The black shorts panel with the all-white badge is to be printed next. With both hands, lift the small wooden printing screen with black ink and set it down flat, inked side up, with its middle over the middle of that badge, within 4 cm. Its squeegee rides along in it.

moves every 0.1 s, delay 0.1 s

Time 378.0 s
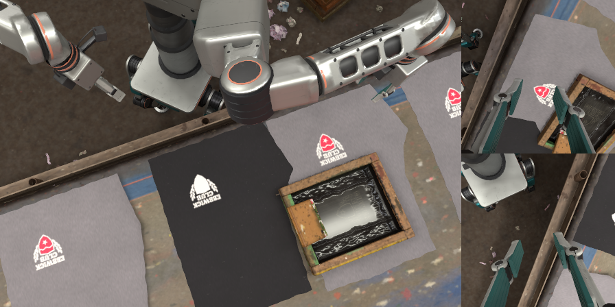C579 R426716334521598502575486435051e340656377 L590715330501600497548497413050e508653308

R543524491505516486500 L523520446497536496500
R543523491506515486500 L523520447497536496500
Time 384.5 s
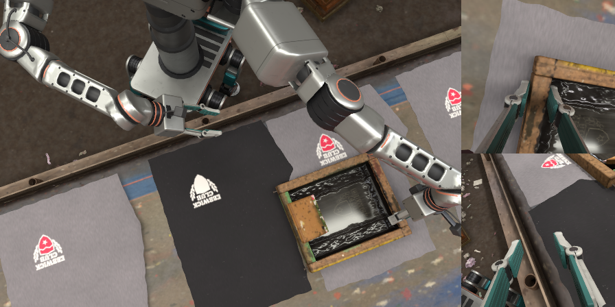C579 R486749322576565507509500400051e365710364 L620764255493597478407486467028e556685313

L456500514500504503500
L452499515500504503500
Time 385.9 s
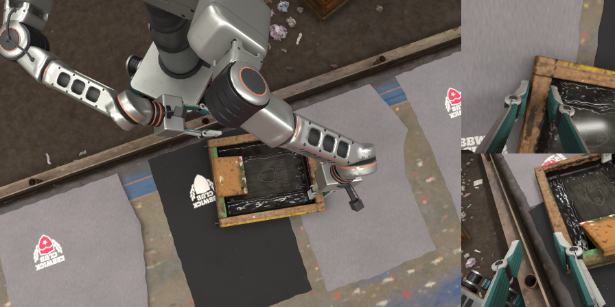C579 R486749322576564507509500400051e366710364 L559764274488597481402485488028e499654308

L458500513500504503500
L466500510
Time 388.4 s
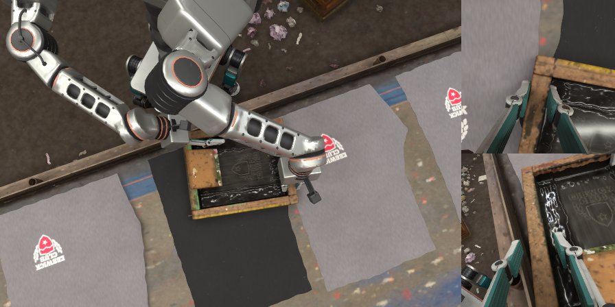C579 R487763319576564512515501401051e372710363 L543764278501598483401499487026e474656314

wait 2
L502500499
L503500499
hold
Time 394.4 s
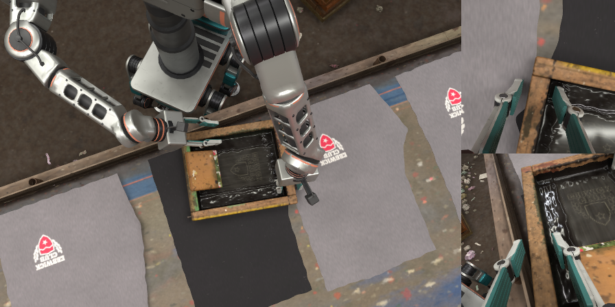C579 R485762318576564512516500401046e371709363 L542764277503599483401500484049e513628325

R500500500500500500460 L500500500500500500460
R500500500500500500460 L500500500500500500460
R500500500500500500460 L500500500500500500460
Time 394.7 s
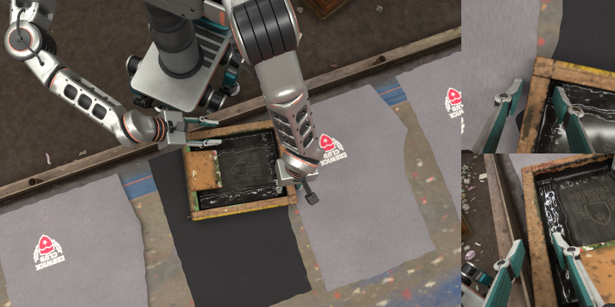C579 R485762318576564512516500401046e371709363 L542764277503599483401500484041e513628325

L500500500500500500469
R500500500500500500470
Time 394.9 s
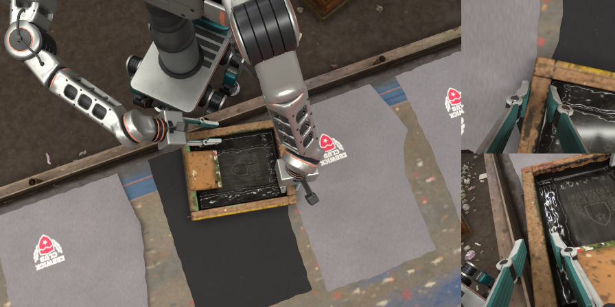C579 R485762318576564512516500401030e371709363 L542764277503599483401500484025e513628325

hold
L500499500
R500495500 L500494500
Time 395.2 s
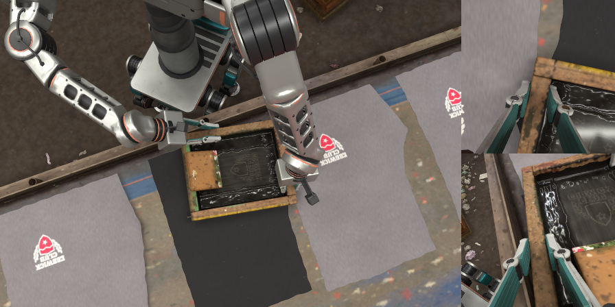C579 R485762318576564512516500401026e371709363 L542764277503599483401500484025e513628325

R500489499 L499488500
R497480498 L497480499
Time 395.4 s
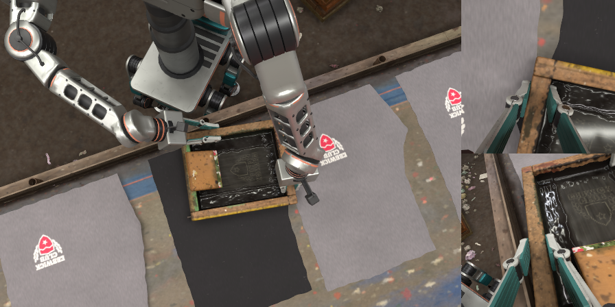C579 R485762318576564512516500401026e371709363 L542763277503599483401501484025e512628325

R493475496 L493475498499499501500
R483474490499499500500 L484473494
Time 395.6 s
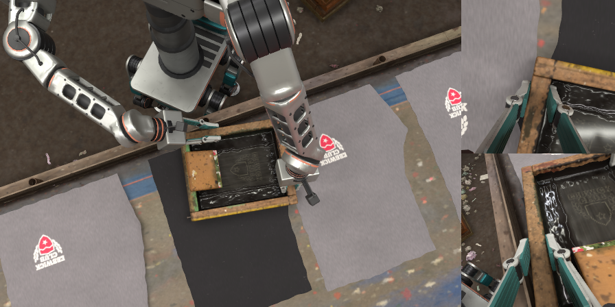C579 R485758318576564513516500401026e370706363 L542760277503599484401501484025e509626327

R472476484499497500500 L475475490499497500500
R461484477499496500500 L465483486499496500500
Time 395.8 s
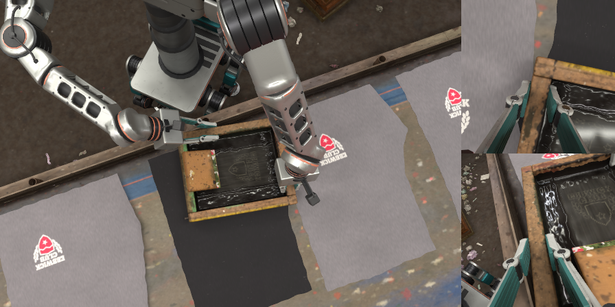C579 R482754316576564513517500401026e368704363 L539755276503598483401500483026e504624329

R455492474499496500500 L460491484499496500500
R456502474499496500500 L461501484499496500500
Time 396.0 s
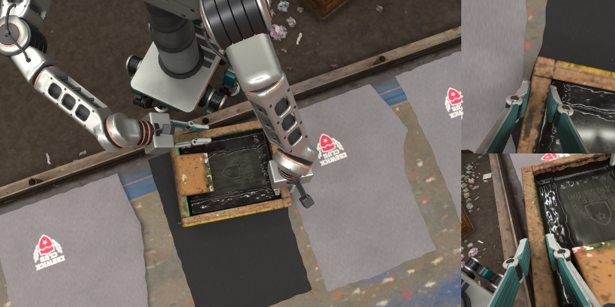C579 R474751312575564515520500402026e366703363 L533752273504598483402500480025e496625330

R460508477499497500500 L464507485499496500500e474509497
R468515481498498500500 L471514488499497500500e485511493
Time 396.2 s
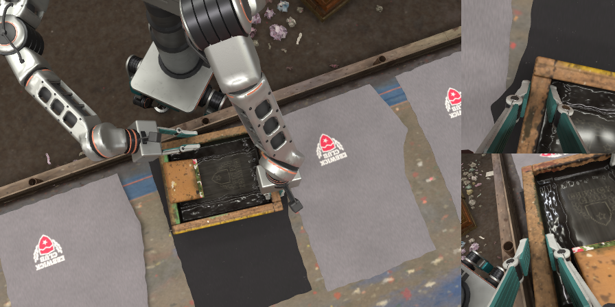C579 R466752307575564517523499403026e366703363 L526753270505598482403501478025e490627329

R476520486498498500500 L478519491e492511491
R486522491 L487522494499499501500e499512489
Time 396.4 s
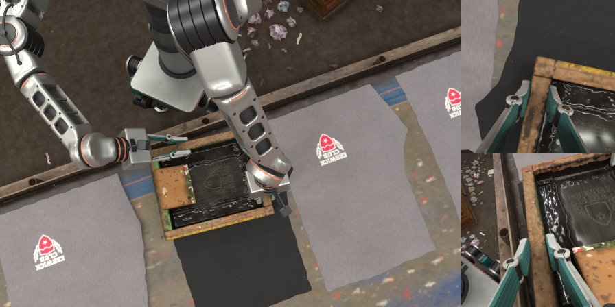C579 R460755304575564518524499403026e366705363 L521756268506598482403501476025e488629327

R492522494 L492522497499499501500e504511489
R497518497 L497519499e505509490
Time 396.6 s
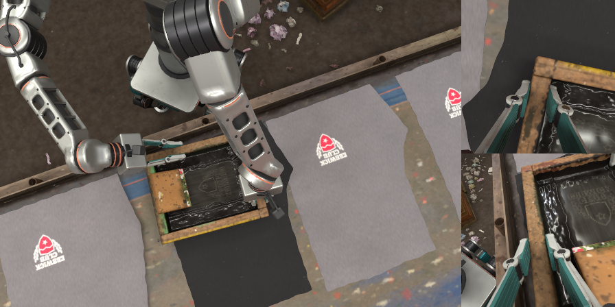C579 R458759302575564518525499403026e368707363 L519760267506598482403501475025e487631325

R499514499 L499514500e504507492
L500508500e503504495
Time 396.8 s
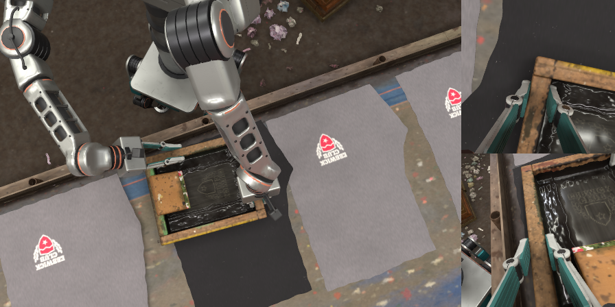C579 R457762302575564519525499403026e369708363 L518763267505598482403501475026e488633323

R500506500499500500500 L500504501
R500506500
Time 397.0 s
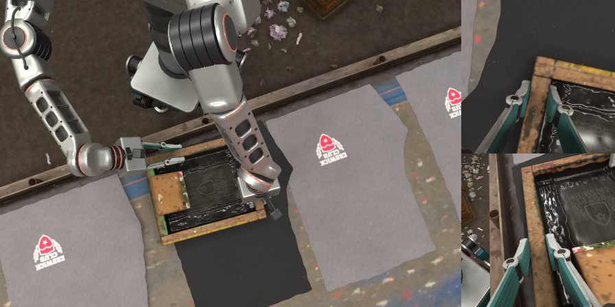C579 R457762302575564518525499403026e369708363 L518764267505598482403500475026e488633323

hold
hold
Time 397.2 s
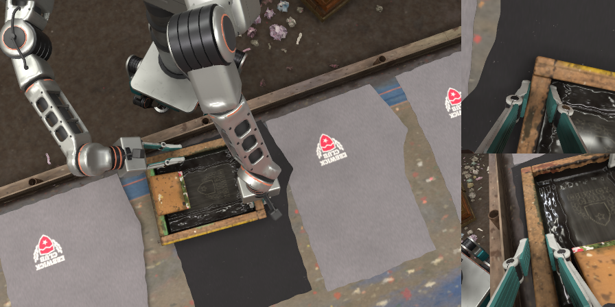C579 R457762302575564518525499403026e369708363 L518764267505598482403500475025e488633323

R500504500499500500520 L499501500500500500525
R500502500
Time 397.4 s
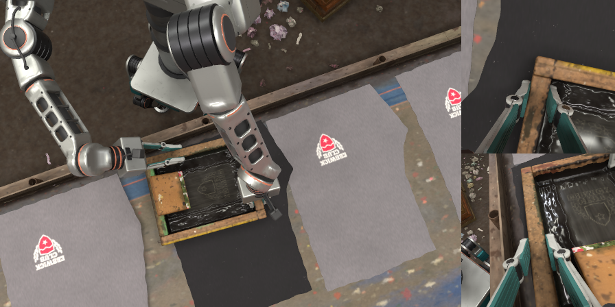C579 R457762302575564518525499403026e369708363 L518764267505598482403500475025e488633323

R500500500
R500496500 L500498500
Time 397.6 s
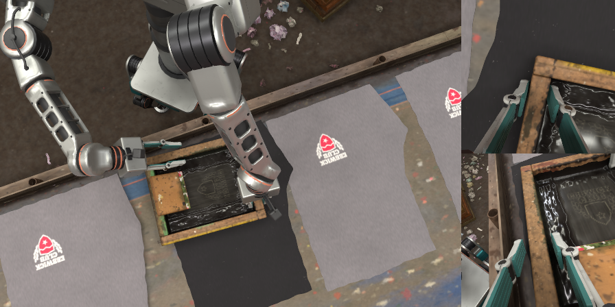C579 R457763302575564518525498403046e368708363 L518765267505598482403500475050e488634323

R498488500 L501489501
R496478499 L501477501e499486513
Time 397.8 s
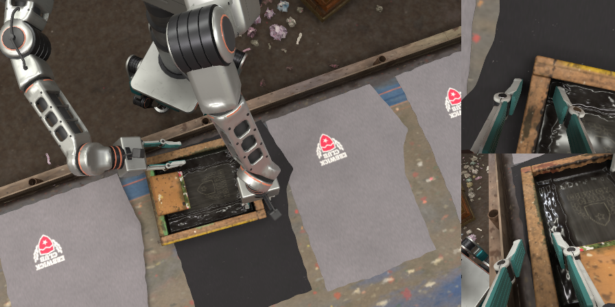C579 R457761302575564518525498403046e368708363 L518764267505598482403500475051e488633324

R490461497 L505462501e506476521
R483450496 L510450501e511470527
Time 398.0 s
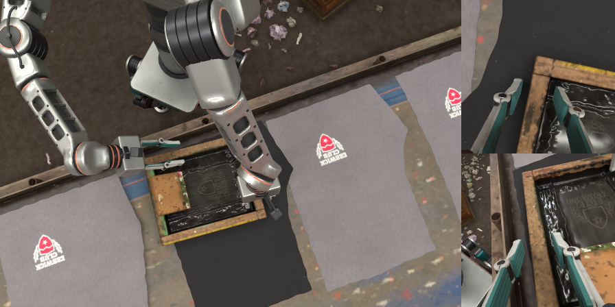C579 R457758302575564518525498403046e367706363 L518760267505598482403500475051e487632325

R474444495 L520444501e515470528
R469447493 L526446500e515475525
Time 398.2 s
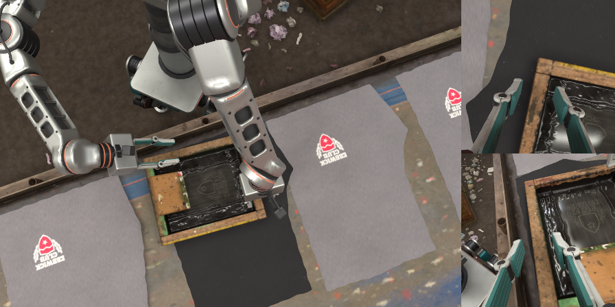C579 R452746301575564517524498403046e362699363 L521748267505598481403500475051e491623332

R470456493 L526456500e515481520
R477468495 L521468500
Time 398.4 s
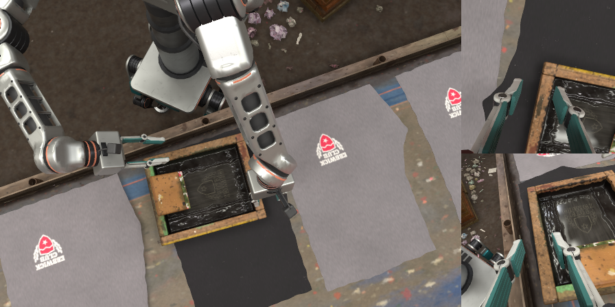C579 R446737299575564517524497403046e359693363 L526739267505598481403500475051e494620336

R487482497 L513482500
R494492499
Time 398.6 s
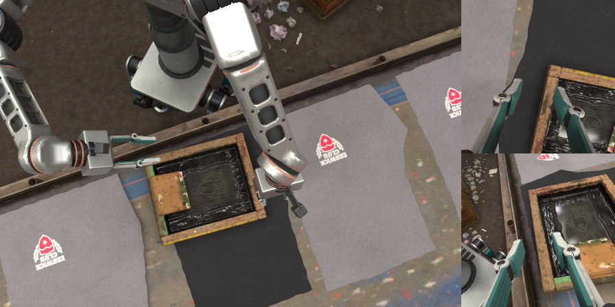C579 R443733299575564517525498403046e358691363 L529735267505598481403500475051e495618338

hold
hold
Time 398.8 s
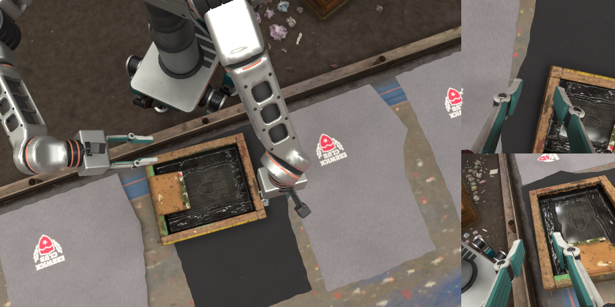C579 R443732298575564517525498403046e358691363 L529734267505598482403500475051e495618338

hold
hold
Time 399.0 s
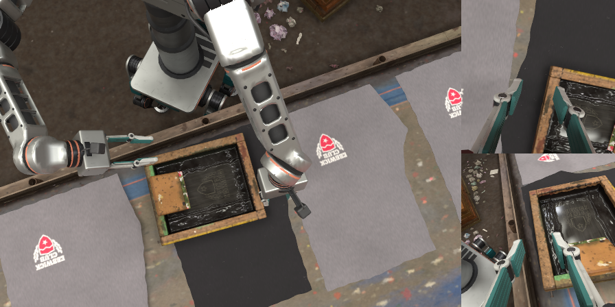C579 R443732298575564518525498403046e358691363 L529734267505598482403500475051e495618338

hold
L500500500
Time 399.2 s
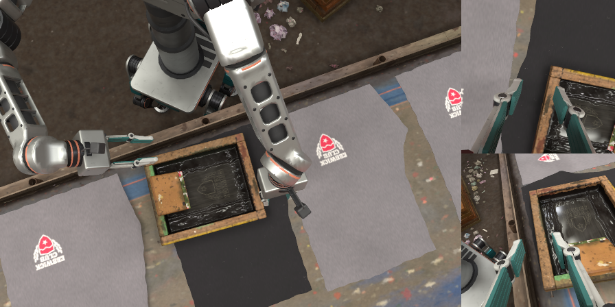C579 R443732298575564518525498403046e358691363 L529734267505598482403500475051e495618338

hold
hold
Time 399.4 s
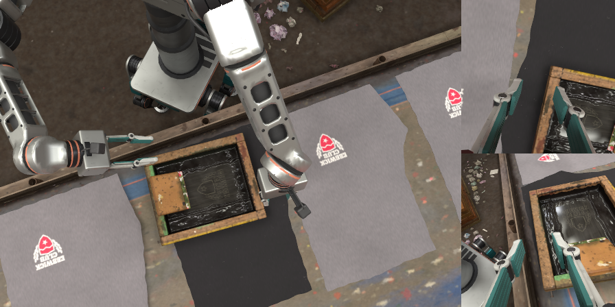C579 R443732298575564518525498403046e358691363 L529734267505598482403500475051e495618338

hold
hold
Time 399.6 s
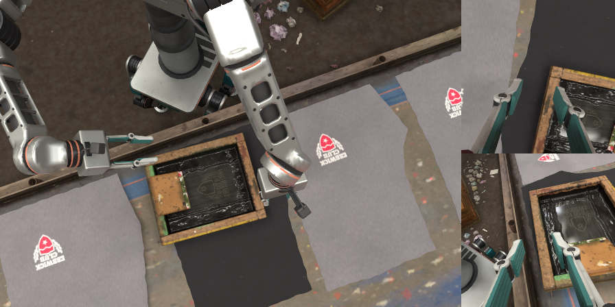C579 R443732298575564518525498403046e358691363 L529734267505598482403500475051e495618338

done
